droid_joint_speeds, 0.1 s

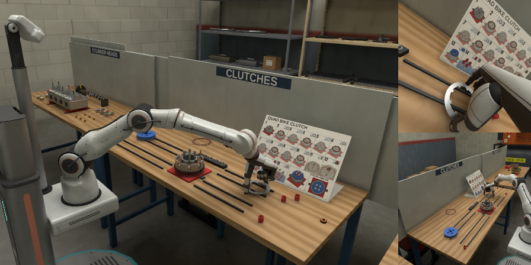R joints 47 49 57 18 58 -76, 675 -492 19, 0 1 -100, 100 -5 0, 77, tips 21 -1 176, 21 133 178, 9 62 97, -14 57 87, -30 57 78. Torso joints 389. Base. Camera -361 -1243 755, 62 69 -36, 75 -66 2

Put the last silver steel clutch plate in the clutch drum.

[-0.02, -0.18, 0.18, 0.00, -0.02, 0.02, 0.55, 0.000, 0.000, 0.000, 0.000, 0.000, 0.000, 0.000, 0.000, 0.000, 0.000, 0.000, 0.000, 0.000, 0.000, 0.000, 0.001, 0.000, 0.000, 0.00]
